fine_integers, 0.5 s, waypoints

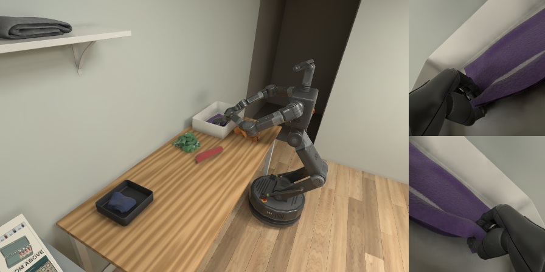R 637 -97 30, 15 0 -99, 99 0 15, 10, tips 20 38 123, 20 64 125, 4 62 125, -12 60 122, -27 62 109. L 637 152 29, 15 0 -99, -99 1 -15, 17, tips 16 -30 125, 21 -63 126, 4 -62 125, -13 -63 122, -28 -64 109. Base. Camera -147 1905 1052, 40 -77 -50, -87 -48 5
63720,-9695,3048,21456,21390,1684,983,2040,3800,12321,2038,6370,12550,401,6194,12465,-1234,6024,12198,-2740,6169,10941,63710,15231,2877,-21350,21478,-1613,1721,1627,-3026,12476,2080,-6268,12570,429,-6226,12498,-1252,-6281,12159,-2771,-6358,10928,0,0,0

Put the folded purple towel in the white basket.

63728,-9679,3411,21780,21719,1059,3875,1428,2126,12461,2120,7250,12549,426,7436,12564,-1235,7167,12201,-2766,7432,10944,63749,15169,3236,-21705,21801,-959,3953,1455,-2023,12396,2166,-7537,12430,358,-7584,12528,-1254,-7386,12155,-2775,-7573,10931,6,-14,-1
